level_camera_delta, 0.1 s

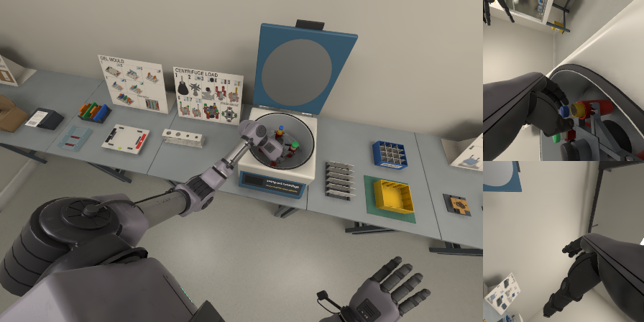R 394 537 -80, 90 24 35, 0 -83 56, 96, tips 15 -12 123, 26 105 124, 5 106 125, -16 106 122, -40 102 103. L 173 740 392, 50 79 35, -54 -3 84, 27, tips 15 -26 125, 22 -68 125, 5 -68 125, -11 -40 66, -27 -38 59. Base. Camera 930, 0 90 43, 100 0 0

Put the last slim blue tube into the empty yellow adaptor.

Ri500500500r500500500 L496480501500500500505t500503500i500497500m500497500r500499499l500500499 B500500500
